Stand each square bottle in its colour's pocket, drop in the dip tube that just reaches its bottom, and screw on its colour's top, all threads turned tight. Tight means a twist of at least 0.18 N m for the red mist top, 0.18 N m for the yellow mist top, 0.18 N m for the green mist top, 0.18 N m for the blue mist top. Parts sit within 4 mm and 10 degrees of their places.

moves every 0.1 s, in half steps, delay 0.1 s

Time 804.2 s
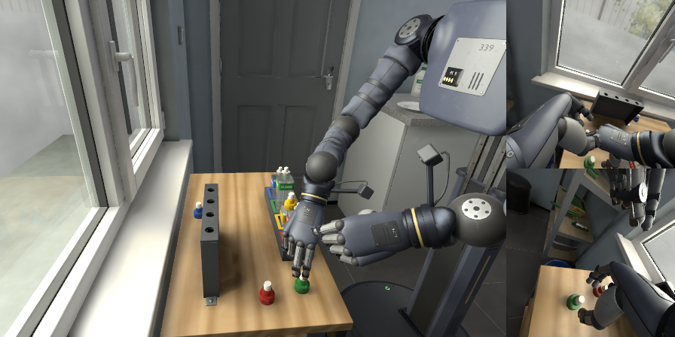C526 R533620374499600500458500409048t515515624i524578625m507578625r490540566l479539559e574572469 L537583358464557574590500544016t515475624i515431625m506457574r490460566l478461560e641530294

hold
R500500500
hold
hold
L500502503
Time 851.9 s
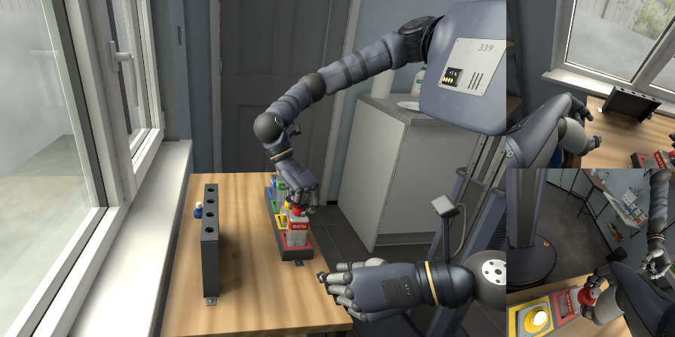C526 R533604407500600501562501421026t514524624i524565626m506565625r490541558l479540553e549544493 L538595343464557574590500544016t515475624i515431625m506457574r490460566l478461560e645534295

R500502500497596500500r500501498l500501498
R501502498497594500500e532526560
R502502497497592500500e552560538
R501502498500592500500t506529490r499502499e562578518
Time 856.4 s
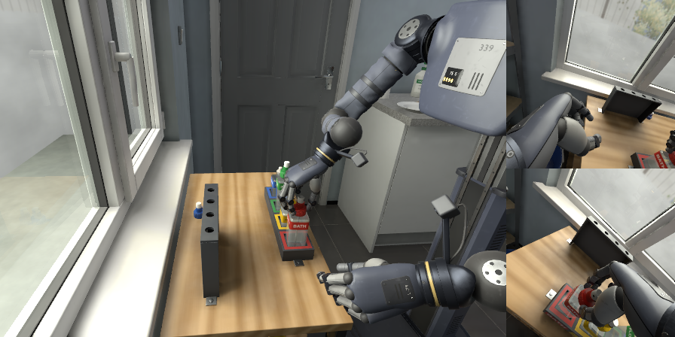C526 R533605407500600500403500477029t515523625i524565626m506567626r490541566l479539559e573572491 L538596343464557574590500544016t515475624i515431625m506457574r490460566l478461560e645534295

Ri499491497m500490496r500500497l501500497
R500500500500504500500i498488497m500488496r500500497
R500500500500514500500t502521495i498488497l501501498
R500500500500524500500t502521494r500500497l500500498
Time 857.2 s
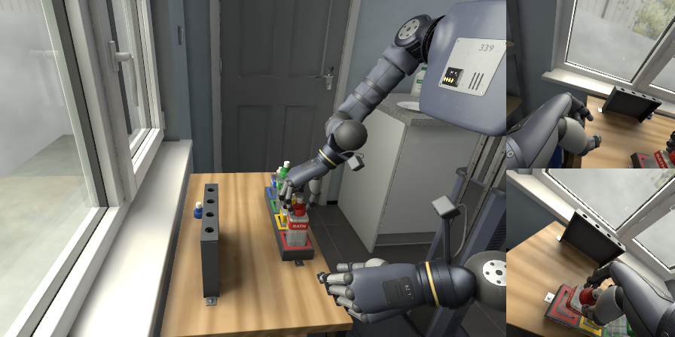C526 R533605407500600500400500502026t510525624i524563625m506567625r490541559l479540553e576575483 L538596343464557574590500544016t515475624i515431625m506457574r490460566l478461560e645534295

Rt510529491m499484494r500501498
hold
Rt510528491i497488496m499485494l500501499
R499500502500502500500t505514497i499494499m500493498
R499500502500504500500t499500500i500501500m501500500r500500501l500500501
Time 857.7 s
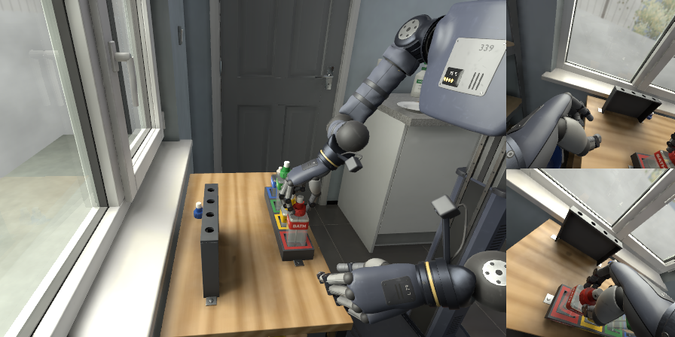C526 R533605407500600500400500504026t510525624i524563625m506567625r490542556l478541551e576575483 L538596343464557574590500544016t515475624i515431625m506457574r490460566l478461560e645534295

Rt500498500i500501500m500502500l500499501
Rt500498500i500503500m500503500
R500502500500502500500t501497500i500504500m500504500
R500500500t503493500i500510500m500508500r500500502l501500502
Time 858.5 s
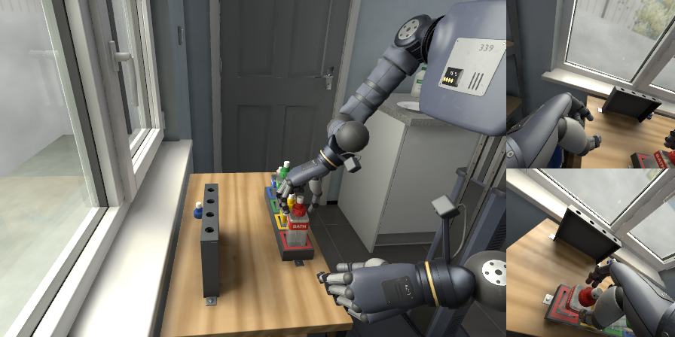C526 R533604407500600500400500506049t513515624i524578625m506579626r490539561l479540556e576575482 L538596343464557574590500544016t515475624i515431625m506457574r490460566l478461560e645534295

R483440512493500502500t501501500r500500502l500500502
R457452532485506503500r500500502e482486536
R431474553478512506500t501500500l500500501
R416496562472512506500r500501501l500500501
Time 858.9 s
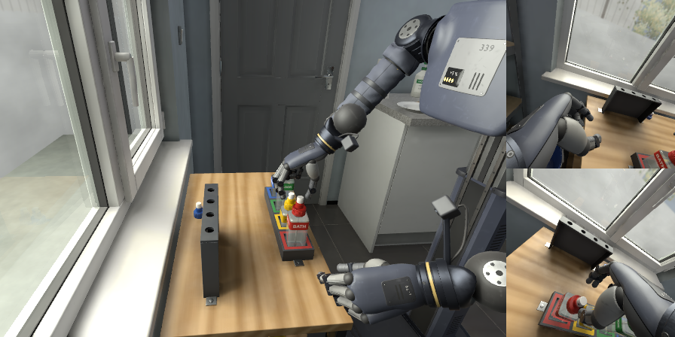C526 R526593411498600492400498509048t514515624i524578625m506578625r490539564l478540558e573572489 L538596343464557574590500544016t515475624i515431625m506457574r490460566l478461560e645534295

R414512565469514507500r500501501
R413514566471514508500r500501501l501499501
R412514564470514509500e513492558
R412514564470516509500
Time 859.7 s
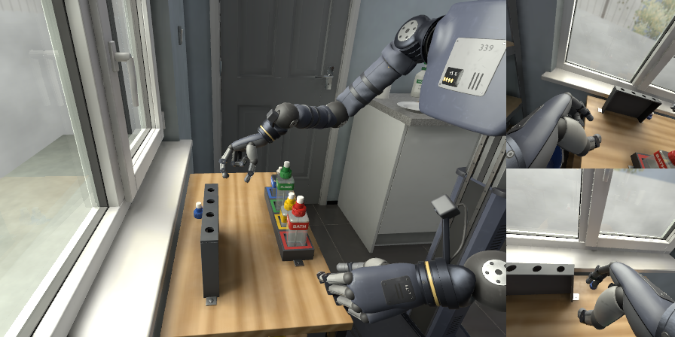C526 R486598438481586452405496531048t515515624i524578625m506578625r490540566l479539560e578570510 L538595343464557574590500544016t515475624i515431625m506457574r490460566l478461560e645534295

R416528562471514508500e492492507
R420542557474514507500e487494495
R440566542479512504500e490502480
R464588523488508503500e492508468
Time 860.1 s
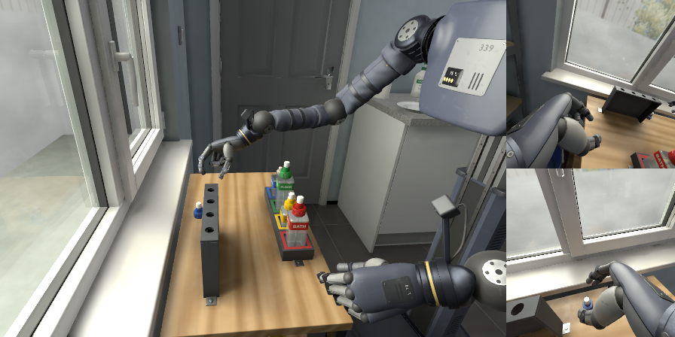C526 R468605451471572437409499541048t515515624i524578625m506578625r490540566l479539560e575569509 L538595343464557574590500544016t515475624i515431625m506457574r490460566l478461560e645534295

R485590509495504503500
R497576500
R502550497
R501520498
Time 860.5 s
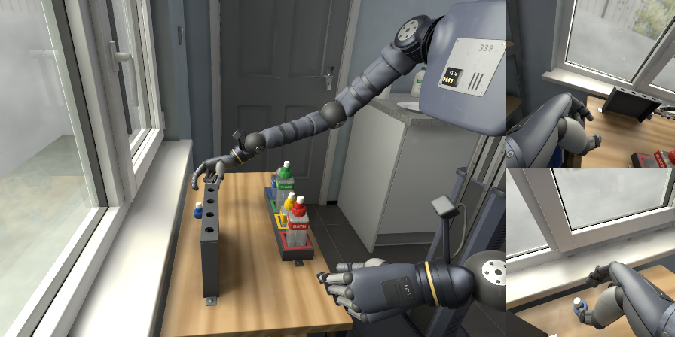C526 R465622453468569435410500543048t515515624i524578625m506578625r490540566l479539560e574570503 L538596343464557574590500544016t515475624i515431625m506457574r490460566l478461560e645534295

hold
hold
R501502496t500501500i500499500
R494514482t500505500i500495500m500496500
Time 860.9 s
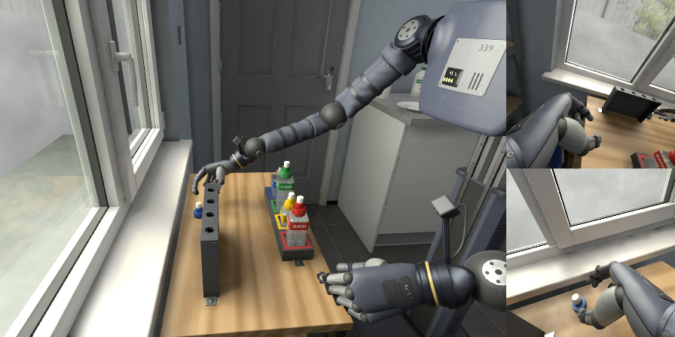C526 R465623453468569435410499544048t515515624i524578625m506578625r490540566l479539560e574570502 L538595343464557574590500544016t515475624i515431625m506457574r490460566l478461560e645534295

R486526469
R487530465t500504500i500495500m500496500
R489524469t500504500i500495500m500496500
R494514482i500495500m500496500
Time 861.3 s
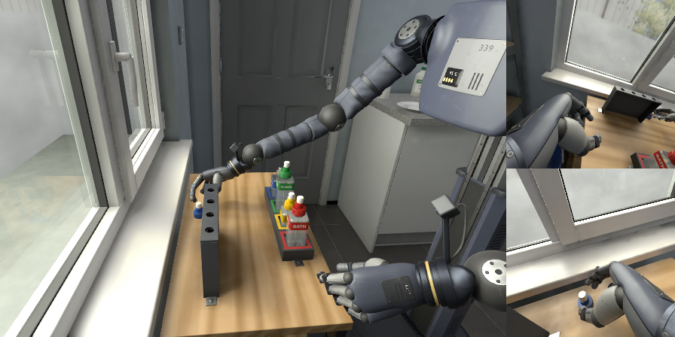C526 R462629447468569435410500543038t515520624i524572625m506574625r490540566l479539560e570570493 L538596343464557574590500544016t515475624i515431625m506457574r490460566l478461560e645534295

Rt500504500i500495500m500496500
Rt500504500i500495500m500496500
Rt500504500i500495500m500496500
Rt500504500i500494500m500496500
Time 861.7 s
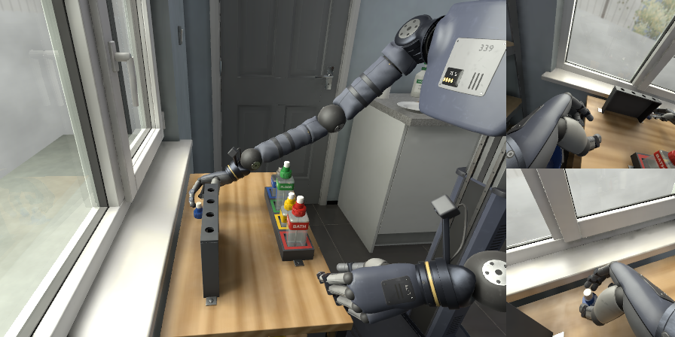C526 R462630445468569435410499544027t515525624i524565626m506569625r490540566l479539560e570569492 L538595343464557574590500544016t515475624i515431625m506457574r490460566l478461560e645534295

Rt500504500i500494500m500496500
Rt500504500i500494500m500496500
Rt500504500i500494500m500496500
Rt500504500i500494500m500496501
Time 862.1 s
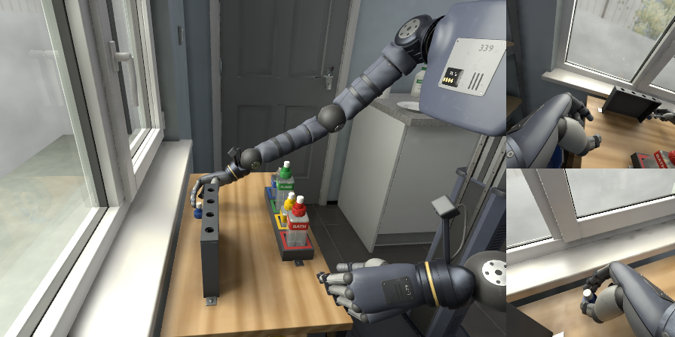C526 R462630445468569435410499544017t515529624i524558626m506563625r490540566l479539560e570569492 L538596343464557574590500544016t515475624i515431625m506457574r490460566l478461560e645534295

Rt500499500i499499499m500496500
Rt500502500i499497499m500499500
R500496500t500508498i499496499m500499499l500500499
R503472502t501513496i499494498m500497498r500500497l500500497
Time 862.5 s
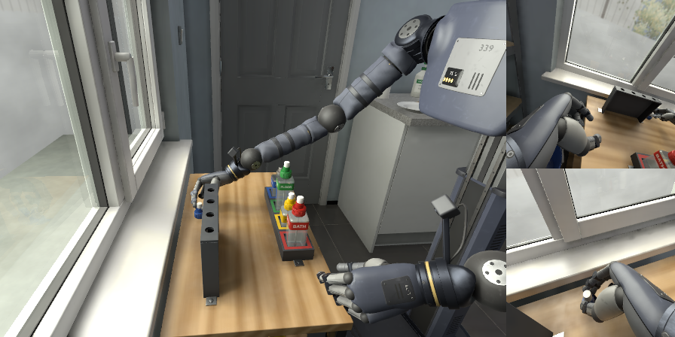C526 R462630445468569435410500544015t515529625i524556626m506561626r490540566l479539560e570569492 L538596343464557574590500544016t515475624i515431625m506457574r490460566l478461560e645534295

R515446507t501514496i499493498m500495498
R542440518500502500500t501511497r500500497l501500497
R570442527500504500500t501511497m499494497r500500497l501501497
R585448534500506500500e581524568
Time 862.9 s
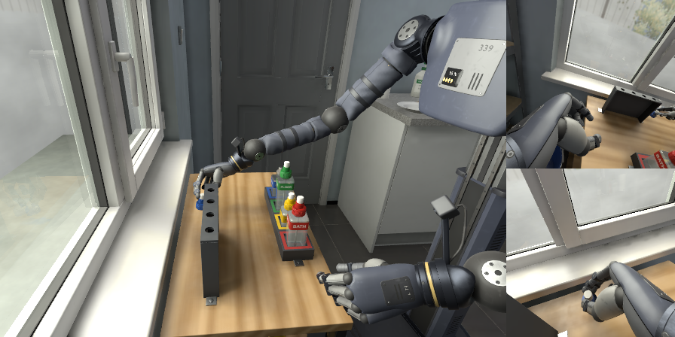C526 R468619448468570436411500545011t515532624i524554626m507562625r490540562l479539556e581575502 L538596343464557574590500544016t515475624i515431625m506457574r490460566l478461560e645534295

R590452535r500500497l500500498
R590456535498504499500l500500498
R590458535498506499500r499501497l500500498
R590458535500506500500
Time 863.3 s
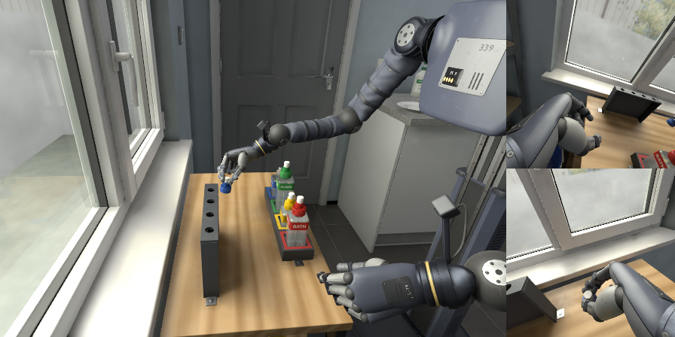C526 R488608456465570437413500549011t515532624i524554626m506561625r491540559l479540553e599577515 L538595343464557574590500544016t515475624i515431625m506457574r490460566l478461560e645534295

R591458533500504500500
R591458533497504500500r500501499l500501499e577486550
R590458535497504500500e577480550
R590460535500504500500e580476544
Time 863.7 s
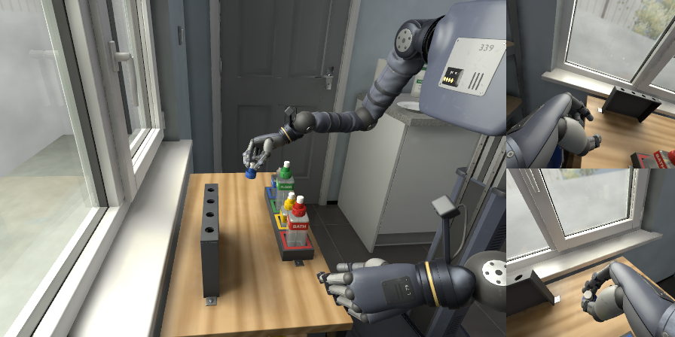C526 R508598463462569439415500552011t515532624i524554626m506561625r490541557l479541552e616575526 L538595343464557574590500544016t515475624i515431625m506457574r490460566l478461560e645534295

R588464533501504498500r500501499l500501499e580474537
R573482527500504500500e572478525
R552506521
R527528511498502499500
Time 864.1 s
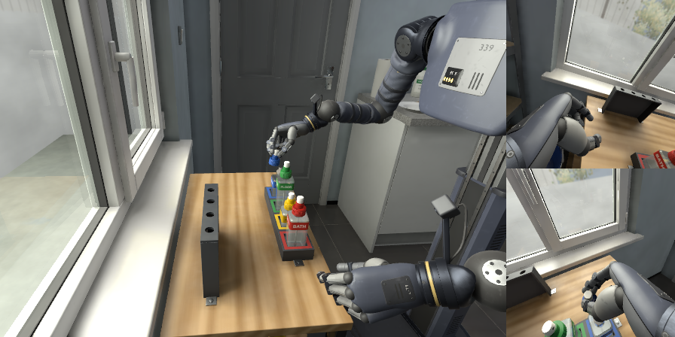C526 R525593470460569440417499555011t515532624i524554626m506561625r490542556l478542551e632570532 L538595343464557574590500544016t515475624i515431625m506457574r490460566l478461560e645534295

R508538503
R500528500
hold
hold
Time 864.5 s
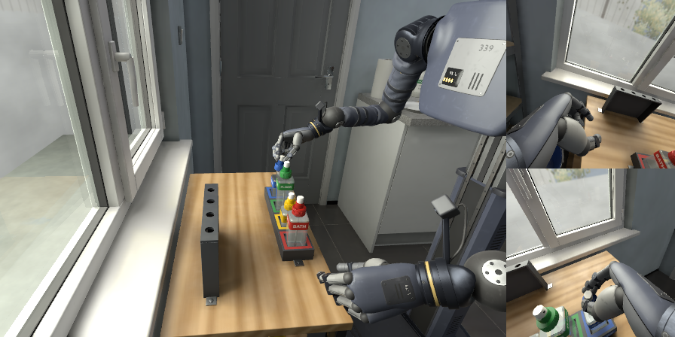C526 R527598471460569440417500556011t515532624i524554626m506561625r490542556l478542551e635571530 L538596343464557574590500544016t515475624i515431625m506457574r490460566l478461560e645534295

hold
R498498499503500492500
R495498496505500487500
R494500498507500485500
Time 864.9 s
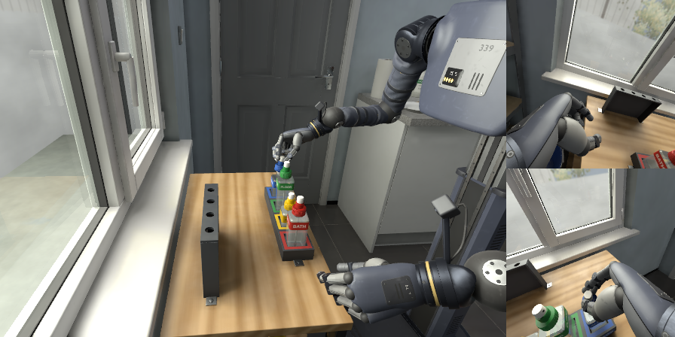C526 R527598471462572441417502556011t515532624i524554626m506561625r490542556l478542551e632571531 L538595343464557574590500544016t515475624i515431625m506457574r490460566l478461560e645534295

R496500499505500487500
R498500499503500492500
R500504500
R502510501
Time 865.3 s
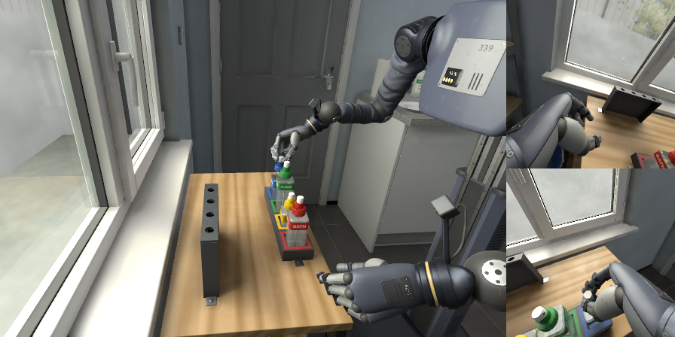C526 R526599471468576444417507556011t515532624i524554626m506561625r490542556l478542551e627571531 L538596343464557574590500544016t515475624i515431625m506457574r490460566l478461560e645534295

R500514500e500496503
R500510500e498496503
R500502500e499500502
hold
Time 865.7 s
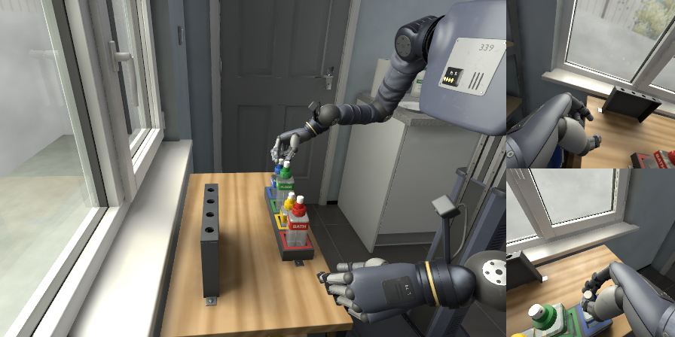C526 R526601471468576444417507556011t515532624i524554626m506561625r490542556l478542551e628571532 L538596343464557574590500544016t515475624i515431625m506457574r490460566l478461560e645534295

hold
R500500500498500499500t502509498m500496499r500501500
R500500500500502497500t501504499i499498499m500498499
Rt500499500i500501500m500501500r500499500
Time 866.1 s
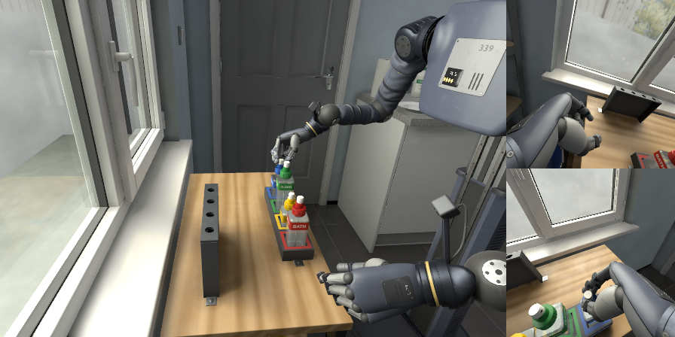C526 R526601471468576443418507556011t515531624i524554626m506561625r490543556l478542551e627571532 L538595343464557574590500544016t515475624i515431625m506457574r490460566l478461560e645534295

Rt500498500i500502500m500502500r500499500
Rt500497500i500503500m500503500
R500496503t500496500i500504500m500504500
R507482513502494501500t500490500i500517500m500511500r500499502l500499501
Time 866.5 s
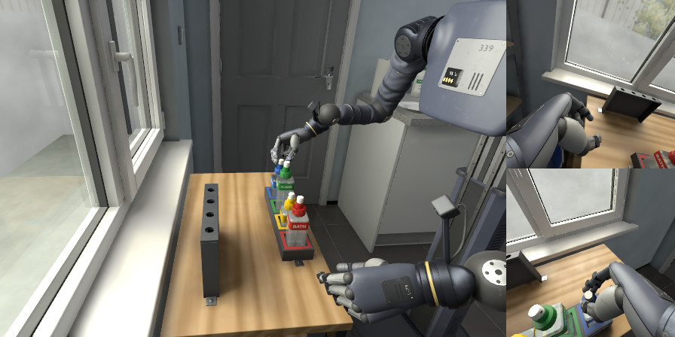C526 R526601471468577444418508557017t515528624i524557626m506564625r490542556l478542551e627571532 L538595343464557574590500544016t515475624i515431625m506457574r490460566l478461560e645534295

R514468524503486502500t500484500i499519500m500517500r500499506l501498505
R512472520504476501500t500488500i499518499m500512500l500499504
R504482511507468501500t500494500i500510500r500499503l501499506
R499490504510466500500r500500502
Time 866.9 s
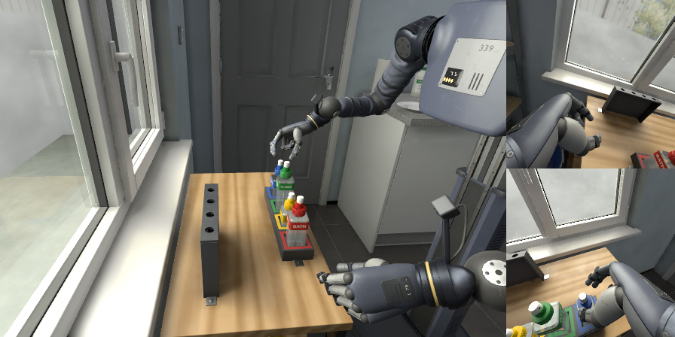C526 R529595474475578442411505545050t515514624i523578625m506580625r490541562l478540555e625560544 L538595343464557574590500544016t515475624i515431625m506457574r490460566l478461560e645534295

R497494500508466499500i500501500r500500502l500499504
R497496498508464499500l500500502
R497496498508464499500r500500502l500500501
R496498499508466499500r500500502
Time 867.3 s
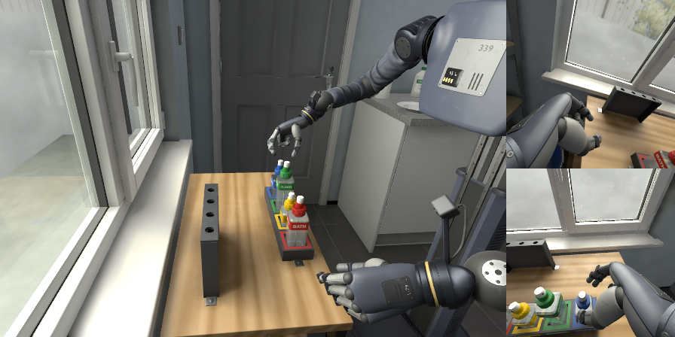C526 R529594474491582444402503520052t515513624i524580625m506580625r490541564l479539559e614545554 L538596343464557574590500544016t515475624i515431625m506457574r490460566l478461560e645534295

R497498498509464502500
R495498496509464502500
R495498496507466501500
R497498498509466502500
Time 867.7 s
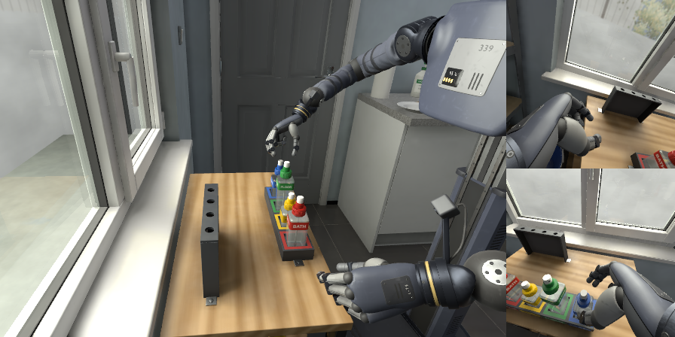C526 R529594474506586449400502493052t515513624i524580625m506580625r490541565l479539560e602531558 L538595343464557574590500544016t515475624i515431625m506457574r490460566l478461560e645534295

R497498498509464502500
R497498498508464503500
R498498496508466503500
R498498496508464503500
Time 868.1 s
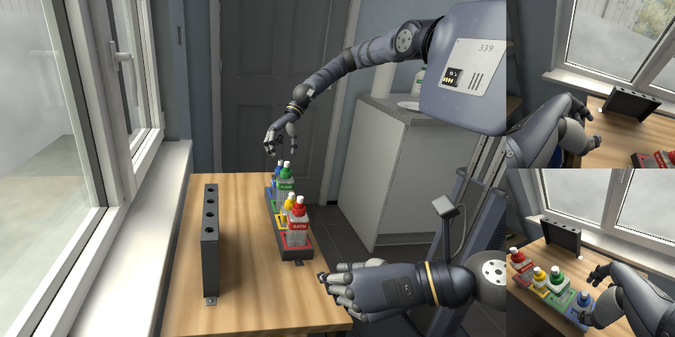C526 R528594474516589457406502467052t515513624i524580625m506580625r490541565l479539560e596527557 L538596343464557574590500544016t515475624i515431625m506457574r490460566l478461560e645534295

R499498494506464505500
R499498494506462505500
R499498494508460506500
R497498495507460508500
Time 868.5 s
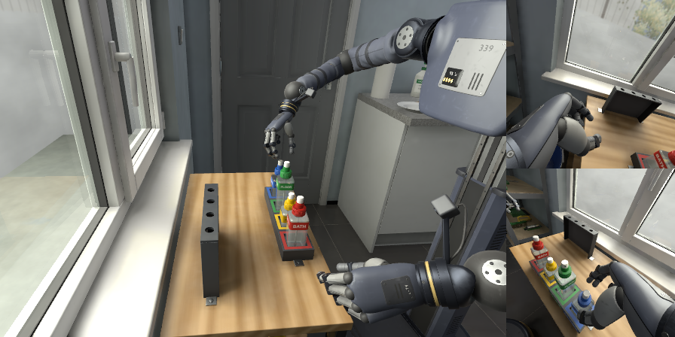C526 R528594473524592468419501442052t515513624i524580625m506580625r490541565l479539560e593532554 L538595343464557574590500544016t515475624i515431625m506457574r490460566l478461560e645534295

R497498495507460508500
R499498494505456509500
R499498494505454509500
R499500494504452511500
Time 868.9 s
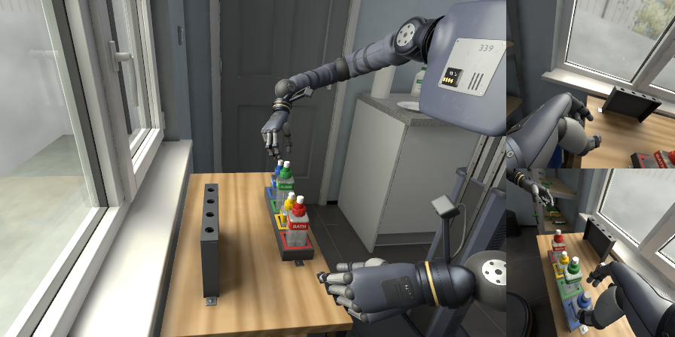C526 R528593472526595481441500419052t515513624i524580625m506580625r490541565l479539560e588538550 L538595343464557574590500544016t515475624i515431625m506457574r490460566l478461560e645534295

R499500494503448512500
R499498494505446514500
R499498494502444514500
R499498494500440516500
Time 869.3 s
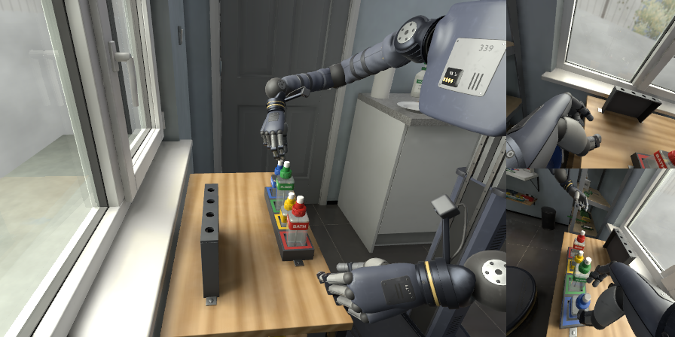C526 R528593471522597493478499403052t515513624i524580625m506580625r490541565l479539560e582543544 L538595343464557574590500544016t515475624i515431625m506457574r490460566l478461560e645534295

R499498494500436516500
R501498496498436516500
R501500496496436515500
R501498496496436515500
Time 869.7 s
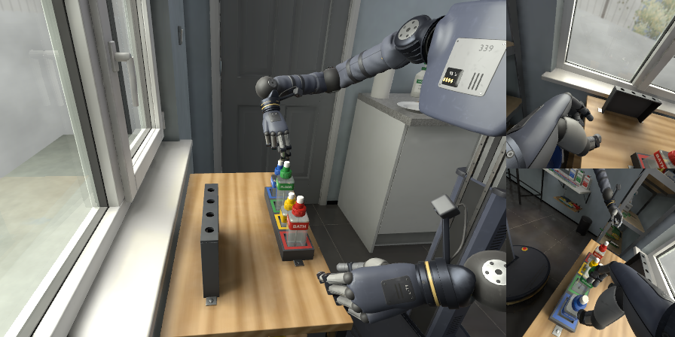C526 R527593471512599500526497404052t515513624i524580625m506580625r490541565l479539560e575546537 L538596343464557574590500544016t515475624i515431625m506457574r490460566l478461560e645534295

R501498496496438515500
R500498497497450513500
R500500497498462509500
R500500500499480504500
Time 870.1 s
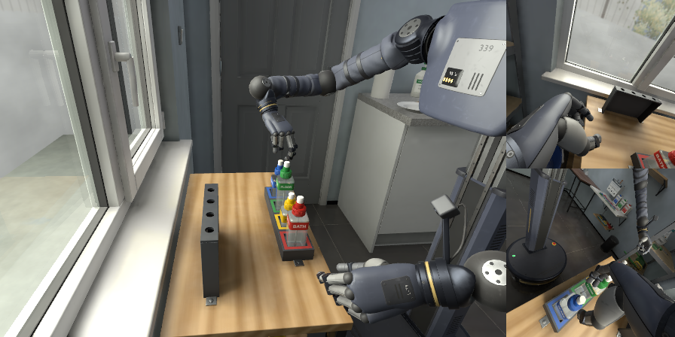C526 R527593470501600501564500423052t515513624i524580625m506580625r490541565l479539560e570547532 L538596343464557574590500544016t515475624i515431625m506457574r490460566l478461560e645534295

R500500500499494502500
hold
hold
R500518500t500503500i500499500m500499500
